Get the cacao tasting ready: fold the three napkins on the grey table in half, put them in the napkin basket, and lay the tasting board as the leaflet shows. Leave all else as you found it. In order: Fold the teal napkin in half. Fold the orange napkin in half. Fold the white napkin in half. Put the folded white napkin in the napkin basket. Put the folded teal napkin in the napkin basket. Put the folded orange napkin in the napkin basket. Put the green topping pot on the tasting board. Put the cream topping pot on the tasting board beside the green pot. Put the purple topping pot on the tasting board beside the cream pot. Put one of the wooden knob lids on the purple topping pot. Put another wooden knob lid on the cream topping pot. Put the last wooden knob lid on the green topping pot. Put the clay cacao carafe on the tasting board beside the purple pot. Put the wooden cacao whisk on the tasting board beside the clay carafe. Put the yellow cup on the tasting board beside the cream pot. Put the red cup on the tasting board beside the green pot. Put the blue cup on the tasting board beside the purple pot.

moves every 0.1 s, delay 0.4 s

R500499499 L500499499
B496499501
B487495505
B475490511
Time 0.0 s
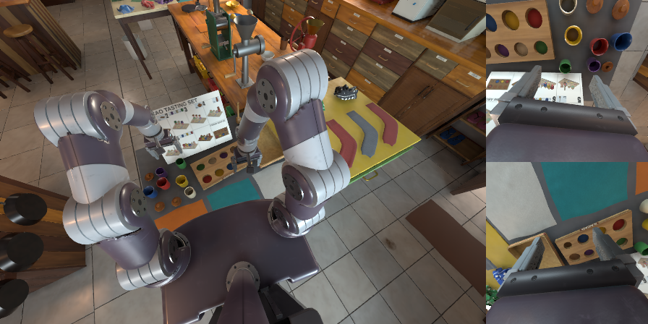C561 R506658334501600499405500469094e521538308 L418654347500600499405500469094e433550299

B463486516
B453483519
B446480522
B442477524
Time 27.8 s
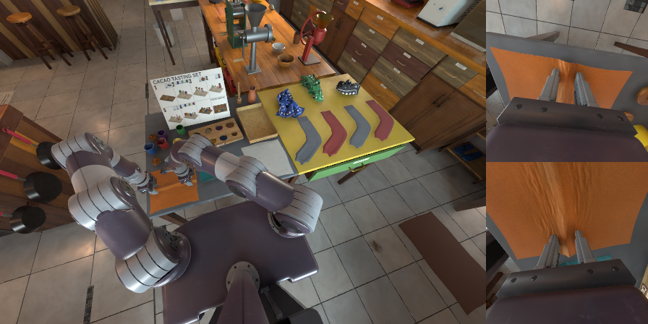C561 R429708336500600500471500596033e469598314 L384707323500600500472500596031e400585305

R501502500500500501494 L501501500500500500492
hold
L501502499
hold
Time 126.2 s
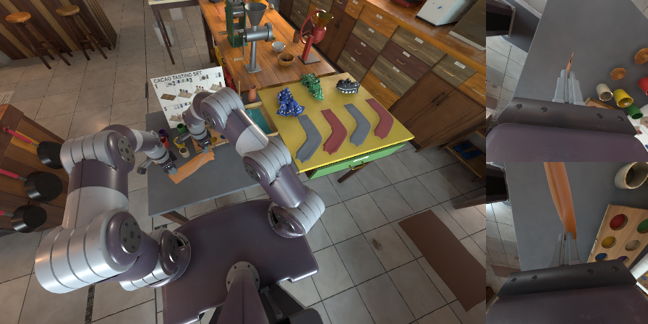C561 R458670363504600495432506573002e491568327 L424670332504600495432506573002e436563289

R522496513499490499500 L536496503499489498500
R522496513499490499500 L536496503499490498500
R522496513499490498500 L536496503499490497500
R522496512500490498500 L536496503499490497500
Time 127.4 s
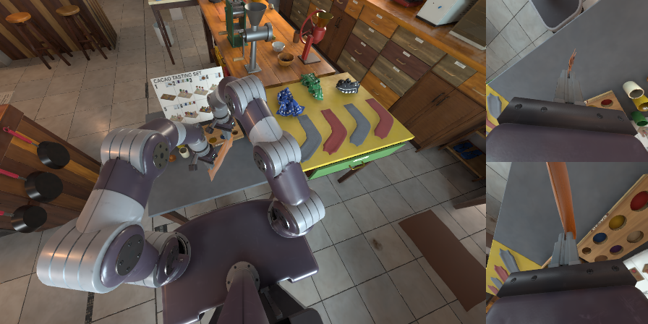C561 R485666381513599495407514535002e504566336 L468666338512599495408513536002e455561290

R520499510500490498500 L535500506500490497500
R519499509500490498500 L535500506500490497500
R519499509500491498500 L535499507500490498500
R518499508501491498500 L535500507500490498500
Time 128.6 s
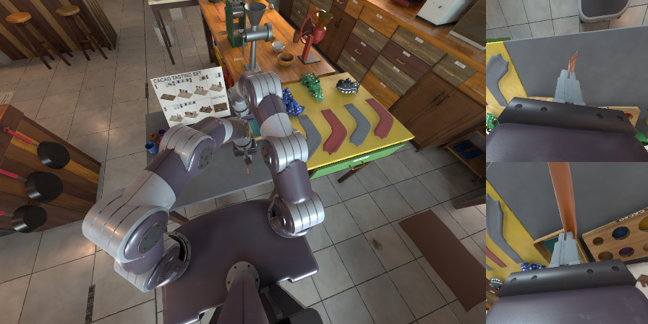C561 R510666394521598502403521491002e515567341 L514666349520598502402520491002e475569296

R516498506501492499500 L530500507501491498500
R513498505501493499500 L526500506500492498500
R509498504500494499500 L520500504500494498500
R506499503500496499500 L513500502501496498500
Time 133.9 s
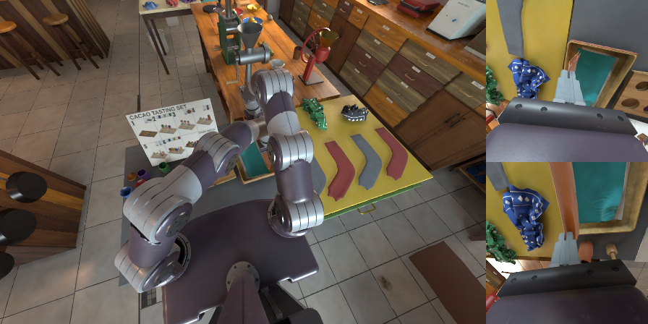C561 R522666400524597507408525471002e521566343 L536666356523597508408525471002e487579301

L499499498
hold
hold
hold
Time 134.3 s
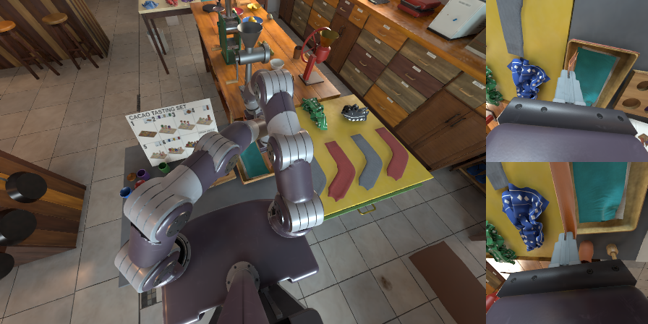C561 R522666399524597507408525471002e521566343 L536666356523597508408525471002e487578300

hold
hold
hold
hold
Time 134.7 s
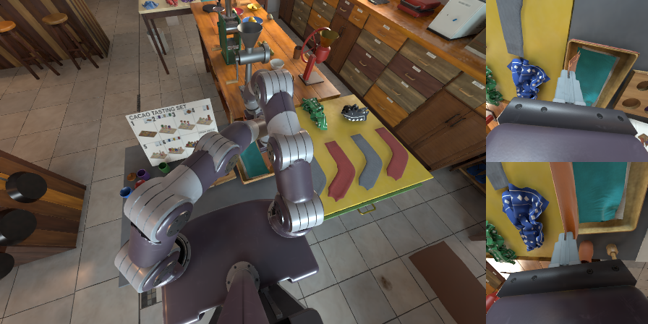C561 R522666399524597507408525471002e521566343 L536666356523597508408525471002e487579300

hold
hold
R500503499 L501503499
R501507499 L502507499500500499500
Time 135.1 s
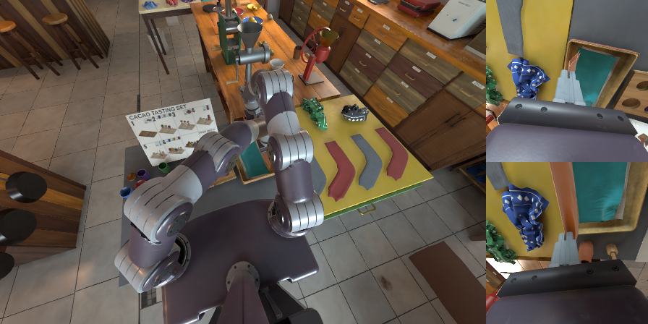C561 R522666400524597507408525471002e521566343 L536666356523597508408525471002e487579301

R503512499501500499500 L503512499
R503515499501500498500 L503515500501500498500
R500516499501500498500 L501515500
R497515498501500498500 L498515498501500498500
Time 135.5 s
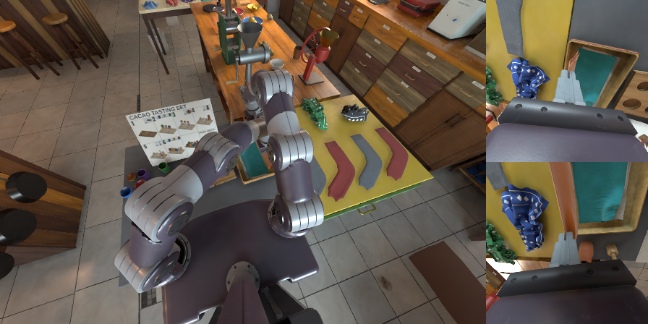C561 R523668400524597507408525471002e521567343 L536669356524597508408525471002e487580301

R494514496501500498500 L494514497501500497500
R492513496501500498500 L491514496
R489511496501500497500 L489511496501500497500
R487510495501500497500 L487510495501500497500
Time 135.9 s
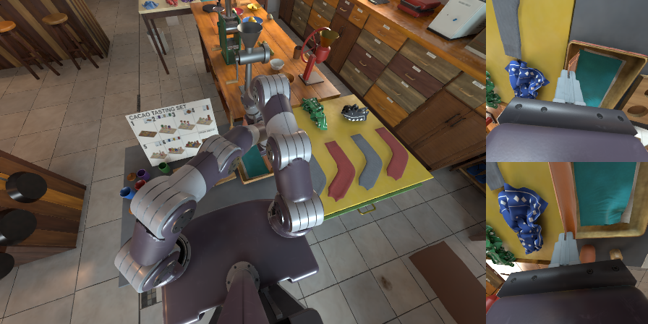C561 R523676399527596508408528471002e520572345 L537676356526596509408528471002e487584302

R486509494501500497500 L486509495501500497500
R486509494501499497500 L486509495501500497500
R486509495501500498500 L486509495501500497500
R486510495501500498500 L486510494
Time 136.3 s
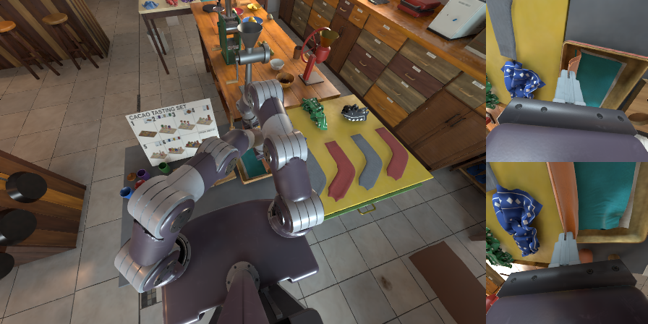C561 R518681398531595509410532472002e516576346 L532681355530595510410532471002e485585302

R487511495501500498500 L487511494500500498500
R487510495501500498500 L488511495501500497500
R488511495501500498500 L488511496501500497500
R488511495501500498500 L487511495501500498500
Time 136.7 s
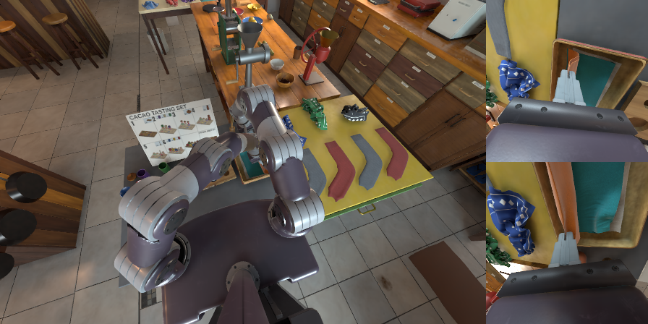C561 R514685396534594510411535472002e511580346 L527685353533594511411535472002e481586301

R488511495501500498500 L487511495501500498500
R488511495501499498500 L488511496501500498500
R488512496501499498500 L488512496500500498500
R488512496501500498500 L488512495500500498500
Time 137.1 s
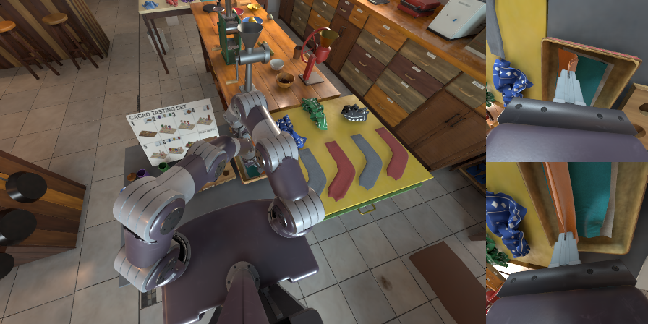C561 R508691395537592511412539473002e507585345 L522691351537592512412539472002e478588300

R488512495 L488512495
R488511495501500499500 L488511495501500499500
R489509495501500499500 L489510495501500499500
R490507496501500499500 L490508496
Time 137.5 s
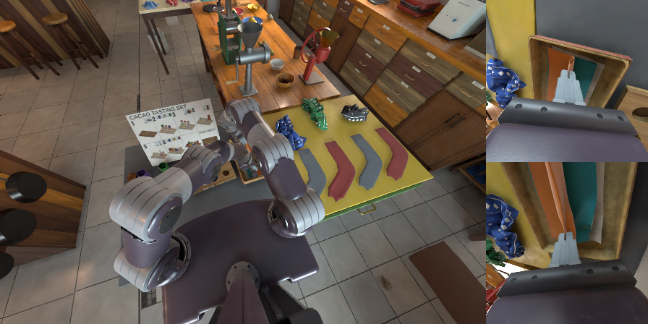C561 R504695393540591512413542472002e502591344 L517695350540591512413541472002e474592300

R492505496 L492505497500500499500
R494504497 L494504497
hold
hold
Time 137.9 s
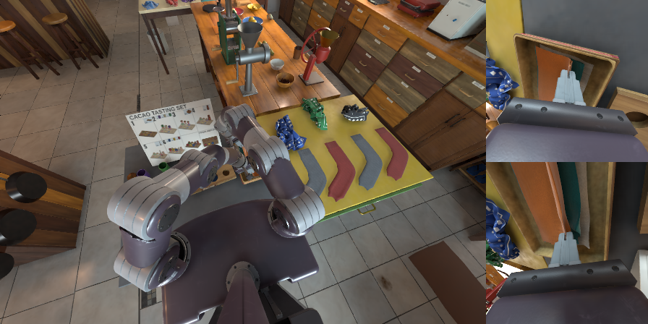C561 R499700392541590513414543473002e499596343 L513700349541590513414543473002e471595299

R500499499
R500499499500500499500
hold
L499499499
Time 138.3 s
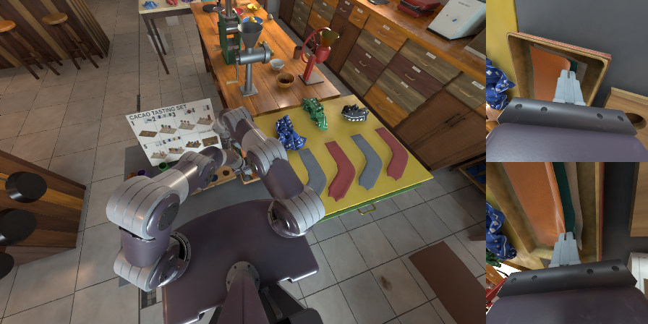C561 R498701391541590514414543473002e498598343 L511701348541590513414543473002e470596299

hold
hold
hold
R499499498
hold
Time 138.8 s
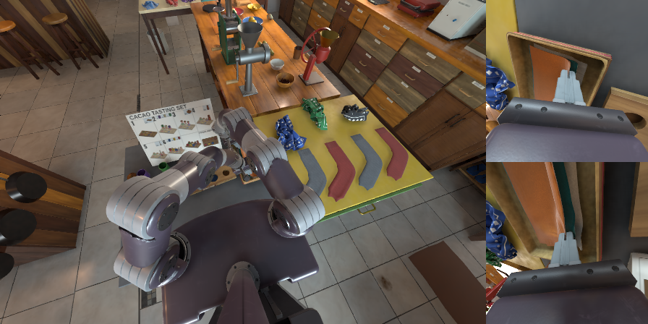C561 R498701391542590513414544473002e498598343 L511701348541590513414543473002e470596299

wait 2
R497498499500500500513 L497498498500500500513
R495497499499500501517 L494497498500500500517
R492495498 L491496497
R490494497 L490495496
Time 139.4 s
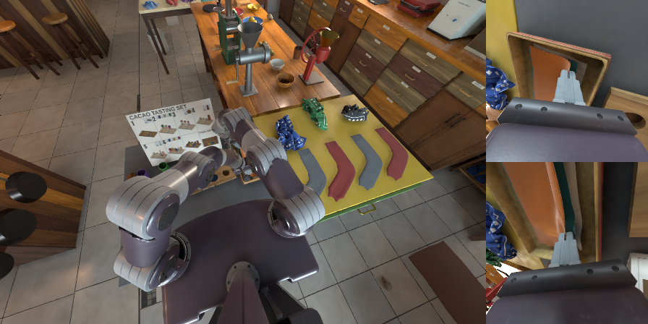C561 R497701391542590513414544473003e497598343 L511701348541590513414543473002e470596299

R490491496 L491492496
R492490496500500501505 L492490497500500501505
R494488497 L494489497
R496487498500500502503 L496488497500500502503
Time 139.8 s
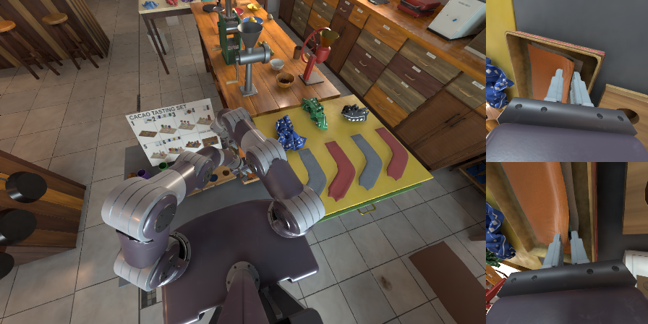C561 R494699390541590513414543473019e496598342 L507699347541590513414543473019e468595298

R497487498499500502500 L496487498499500502500
R497487498499500502504 L497487498499500502504
R498487498499500503500 L498487499499500503500
R499487498499500503505 L499487499499500504504
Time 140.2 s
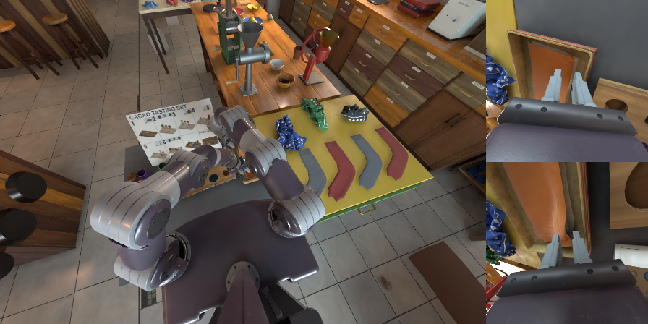C561 R492695390539591513413541473027e496594341 L505695346540591513413542473027e467590296

R499486499499500503500 L499486499499500504500
R499486499499500503504 L499487499499500504504
R500486499499500504500 L499487499499500503500
R500487499499500504500 L499487499499500503503
